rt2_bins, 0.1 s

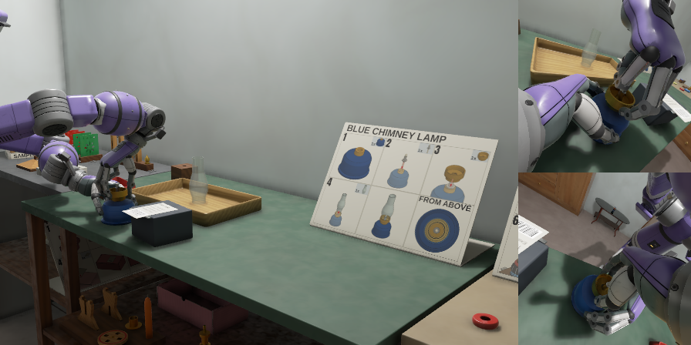R 549 -108 83, 0 -1 -100, -96 -28 0, 43, tips 14 18 124, 24 75 125, 7 77 125, -10 43 56. L 543 -96 32, 28 -79 -54, -94 -33 1, 79, tips 15 -2 125, 24 -95 126, 6 -96 125, -10 -43 56. Base. Camera 484 -1656 482, 28 93 -22, 96 -29 0

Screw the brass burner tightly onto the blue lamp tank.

0 128 128 127 129 127 114 181 129 128 129 128 128 128 128 128 128 128 128 128 128 128 128 128 128 128 83 128 128 128 128 128 128 128 128 128 128 128 128 128 128 128
